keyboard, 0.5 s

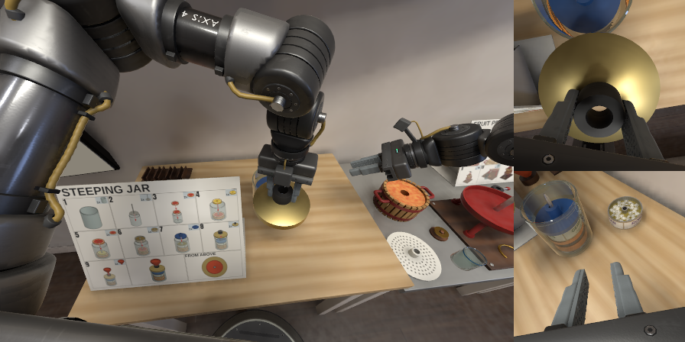R 290 370 379, -69 64 32, 43 1 90, 26. L 61 345 266, 0 100 -1, 95 -1 -32, 46. Base. Head 5 45. Camera 579, 0 71 70, 100 0 0

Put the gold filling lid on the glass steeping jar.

R> x1 L> a5 w55 q17 x10
